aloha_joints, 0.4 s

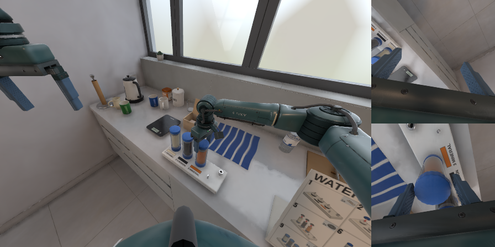R joints 86 24 -93 86 -94 85 -158, 497 -83 173, 0 -1 -100, -64 76 -1, 69. L joints 143 61 -114 103 -61 107 -138, 380 316 453, 0 0 -100, 0 100 0, 110. Torso joints 460. Base. Camera 116 -1 600, 79 -1 -62, -1 -100 0
[2.502, 1.066, -1.990, 1.806, -1.056, 1.871, -2.416, 1.00, 1.493, 0.419, -1.629, 1.503, -1.643, 1.481, -2.753, 0.62, 0.460, 0.000, 0.000, 0.000]

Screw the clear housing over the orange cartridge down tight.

[2.502, 1.066, -1.990, 1.805, -1.056, 1.871, -2.416, 1.00, 1.492, 0.419, -1.630, 1.501, -1.644, 1.480, -2.753, 0.42, 0.460, 0.000, 0.000, 0.000]
